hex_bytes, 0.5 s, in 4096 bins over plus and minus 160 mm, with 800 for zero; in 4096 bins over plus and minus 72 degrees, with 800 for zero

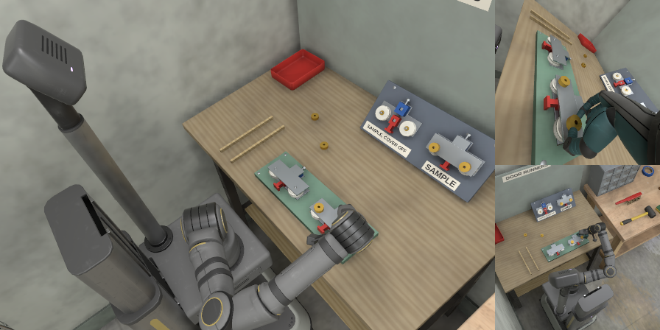R 89 846 450, -1 100 -1, 19 1 98, 11, tips 14 23 91, 15 54 92, 5 38 53. Base. Camera 891, -13 77 62, 99 17 0

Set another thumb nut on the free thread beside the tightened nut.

8087DD806804812DD2FFF800800800800800800800800800800800800
